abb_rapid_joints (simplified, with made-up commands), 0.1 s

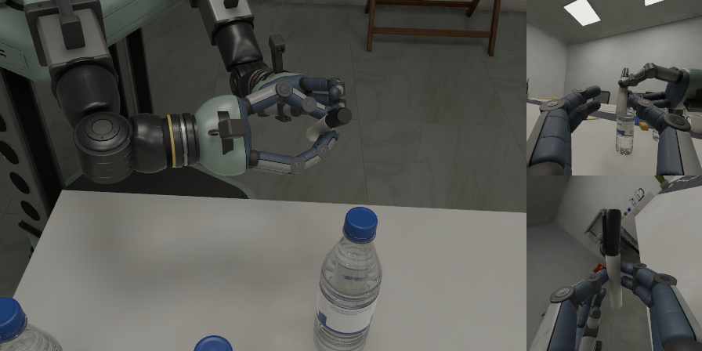R joints 35 78 71 89 -80 32, 614 -275 218, 70 71 -5, 49 -53 -69, 13, tips 0 -15 145, 12 15 146, -12 15 146. L joints -36 61 69 0 53 91, 576 -215 197, 73 -54 41, -60 -80 2, 38, tips 0 28 145, 12 -27 146, -12 -27 147. Torso joints 587. Camera 830 -766 624, -38 63 -68, 85 52 1
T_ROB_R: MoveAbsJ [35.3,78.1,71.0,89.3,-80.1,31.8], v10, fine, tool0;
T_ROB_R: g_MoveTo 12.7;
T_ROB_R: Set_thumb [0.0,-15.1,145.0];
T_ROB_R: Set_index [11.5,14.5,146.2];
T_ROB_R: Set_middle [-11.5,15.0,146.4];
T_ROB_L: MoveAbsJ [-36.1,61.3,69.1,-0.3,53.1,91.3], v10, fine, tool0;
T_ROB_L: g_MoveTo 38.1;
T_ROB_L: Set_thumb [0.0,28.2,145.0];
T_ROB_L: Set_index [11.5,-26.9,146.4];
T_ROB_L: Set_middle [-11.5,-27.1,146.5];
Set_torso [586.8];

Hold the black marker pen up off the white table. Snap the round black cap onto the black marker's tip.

T_ROB_R: MoveAbsJ [34.9,80.5,60.7,89.6,-80.0,39.2], v500, fine, tool0;
T_ROB_R: g_MoveTo 0.1;
T_ROB_R: Set_thumb [0.0,-2.6,139.9];
T_ROB_R: Set_index [11.5,5.6,143.4];
T_ROB_R: Set_middle [-11.5,5.8,143.1];
T_ROB_L: MoveAbsJ [-34.8,61.1,105.1,-5.7,62.1,97.5], v1500, fine, tool0;
T_ROB_L: g_MoveTo 38.7;
T_ROB_L: Set_index [11.5,-27.0,146.3];
T_ROB_L: Set_middle [-11.5,-27.6,146.4];
